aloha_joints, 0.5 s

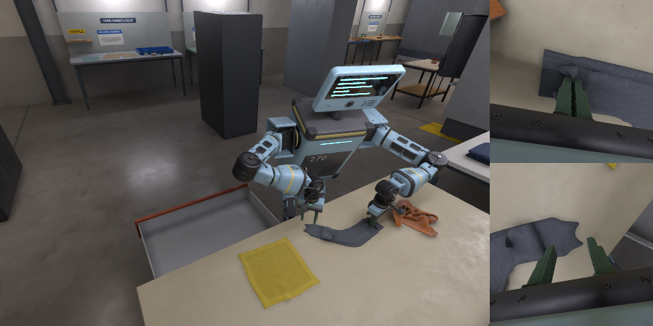R joints 120 49 -115 136 76 -71 124, 342 -187 887, 5 4 -100, -58 -81 -6, 48. L joints 100 37 -97 117 74 -82 104, 400 133 847, 0 0 -100, 38 -92 0, 3. Torso joints 439. Base. Camera 1110 -700 1756, -81 21 -54, 23 97 2
[1.745, 0.645, -1.693, 2.042, 1.294, -1.428, 1.819, 0.03, 2.094, 0.855, -2.013, 2.376, 1.325, -1.231, 2.168, 0.43, 0.439, 0.000, 0.000, 0.000]

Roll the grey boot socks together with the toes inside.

[1.745, 0.645, -1.694, 2.042, 1.294, -1.428, 1.820, 0.00, 1.961, 0.820, -2.061, 2.312, 1.167, -1.176, 2.196, 0.43, 0.439, 0.000, 0.000, 0.000]
